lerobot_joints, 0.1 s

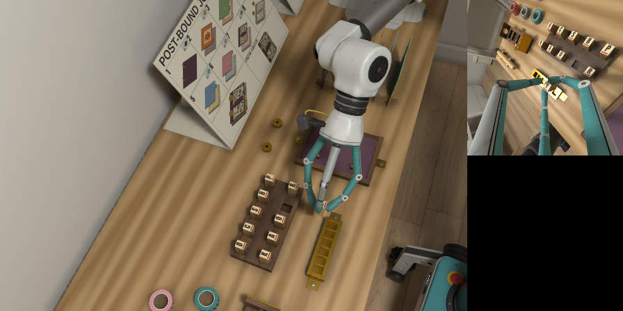R joints 101 34 -99 105 -69 48 -34, 470 133 107, -6 62 -78, 8 -78 -62, 18, tips 0 -14 198, 13 6 199, -16 8 199. Torso joints 257. Camera 374 518 966, 31 -41 -86, -87 -48 -8
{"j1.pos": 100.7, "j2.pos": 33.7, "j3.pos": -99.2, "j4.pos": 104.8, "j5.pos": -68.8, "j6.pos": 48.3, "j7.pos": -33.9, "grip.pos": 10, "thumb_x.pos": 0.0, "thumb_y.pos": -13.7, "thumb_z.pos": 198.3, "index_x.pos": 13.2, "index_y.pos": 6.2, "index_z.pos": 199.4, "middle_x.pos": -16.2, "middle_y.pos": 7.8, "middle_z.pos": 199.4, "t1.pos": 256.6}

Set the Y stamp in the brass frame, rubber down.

{"j1.pos": 101.6, "j2.pos": 35.1, "j3.pos": -100.4, "j4.pos": 110.1, "j5.pos": -70.8, "j6.pos": 46.2, "j7.pos": -30.0, "grip.pos": 2, "thumb_x.pos": 0.0, "thumb_y.pos": -14.2, "thumb_z.pos": 198.8, "index_x.pos": 8.1, "index_y.pos": 5.2, "index_z.pos": 198.0, "middle_x.pos": -11.3, "middle_y.pos": 6.6, "middle_z.pos": 198.0, "t1.pos": 256.0}
